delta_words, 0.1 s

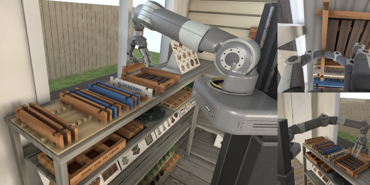R 8 327 1294, -1 100 0, 85 1 -53, 5, tips 0 -16 159, 30 96 176, 0 12 160, -30 95 176. Base. Camera 448, 2 39 92, 100 -6 0

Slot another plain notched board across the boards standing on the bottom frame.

R down 5 close 5t500506496i500501500m500490494r500500500 B500500500
